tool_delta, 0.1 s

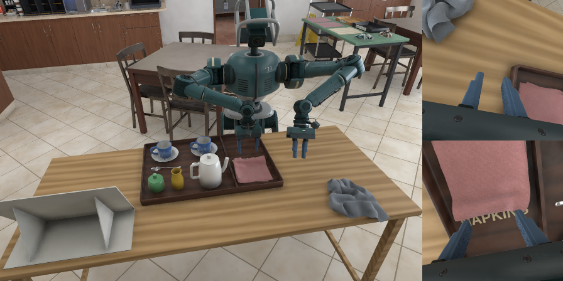R 144 781 1078, 3 100 -7, -99 2 -13, 70. L 351 746 974, -9 85 -51, -98 -17 -11, 30. Base. Camera 863, -2 56 83, 100 4 0

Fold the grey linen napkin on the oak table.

R502496506499500500503 L504463503505510502500 B500500500
